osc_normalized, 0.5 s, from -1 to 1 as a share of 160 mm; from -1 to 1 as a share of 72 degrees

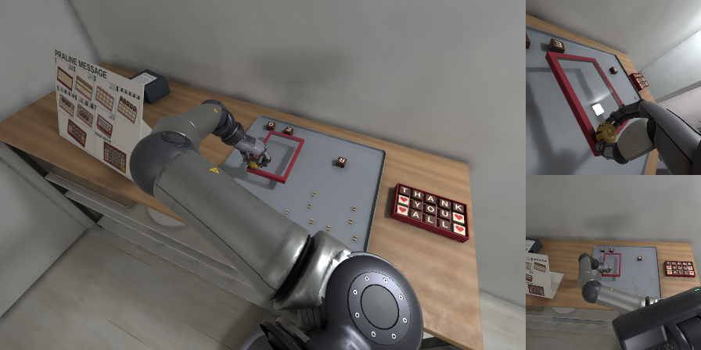R 458 -387 875, 0 0 -100, -79 -61 0, 28, tips 13 19 104, 20 59 105, 5 59 105, -9 35 48. Base. Head -46 52. Camera 104 -56 1426, 43 -45 -78, -72 -70 0

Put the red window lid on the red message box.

[-0.527, -0.253, 0.080, -0.004, 0.000, 0.205, 0.66, 0.000, 0.000, 0.000, 0.000, 0.000, 0.000, 0.000, 0.000, 0.000, 0.000, 0.006, -0.005, 0.000, 0.000, 0.000, 0.000, 0.000]
